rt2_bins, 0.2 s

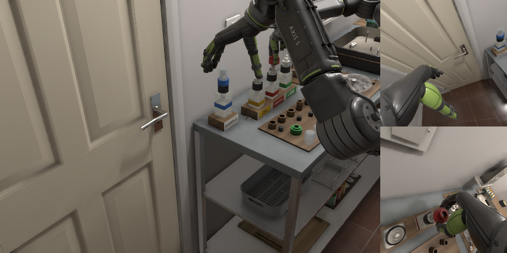R 589 -291 200, -2 -1 -100, 47 -88 0, 34, tips 15 22 124, 24 72 125, 6 72 125, -10 43 56, -22 42 51. L 463 339 442, 0 0 -100, -100 0 0, 96, tips 15 12 123, 21 -106 124, 4 -106 125, -13 -107 122, -28 -104 102. Base. Camera 104 1101 831, 45 -71 -54, -85 -52 -4

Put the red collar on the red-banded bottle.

0 129 128 119 128 127 128 203 128 128 128 128 128 128 128 128 128 128 128 128 128 128 128 128 128 128 128 128 128 0 128 128 128 128 128 128 128 128 128 128 128 128 128 128 128 128 128 128
